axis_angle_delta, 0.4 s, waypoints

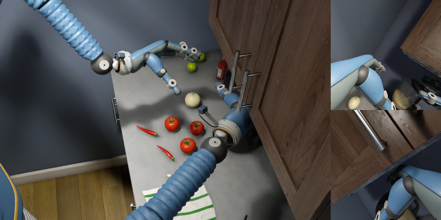R 1046 -106 1324, 37 89 -27, 91 -30 28, 154, tips 29 -12 198, 37 167 198, 7 168 200, -25 146 199. L 915 83 1249, 65 -66 -38, -74 -66 -13, 154, tips 27 18 196, 37 -167 198, 7 -168 200, -22 -168 194. Camera 425 -872 2362, 24 57 -78, 92 -39 0

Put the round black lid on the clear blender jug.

right position: 5.1 3.0 -0.1; rotation: -0.87 0.38 -0.33 4.1; gripper: 13.9; thumb: -0.2 0.8 0.2; index: 0.0 0.0 0.0; middle: 0.0 0.0 0.0; ring: 0.1 -0.8 0.0
left position: 0.0 0.1 0.0; rotation: -0.39 -0.27 -0.88 0.1; thumb: 0.0 0.0 0.0; index: 0.0 0.0 0.0; middle: 0.0 -0.1 0.0; ring: 0.0 0.0 0.0
